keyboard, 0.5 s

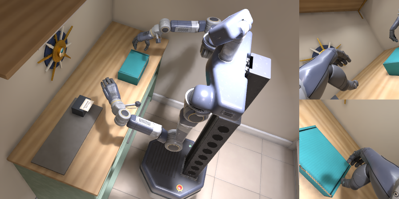R 100 1103 1284, -5 100 7, -100 -6 5, 49, tips 15 15 124, 21 78 125, 4 79 126, -12 79 122, -28 81 109. L -59 1071 898, -25 62 74, 33 77 -54, 59, tips 16 -10 125, 21 -83 126, 4 -84 125, -12 -84 122, -28 -86 110. Base. Camera 1234, 11 78 61, 99 -14 0

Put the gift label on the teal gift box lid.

L> a56 f7 s101 i3 e3 j4
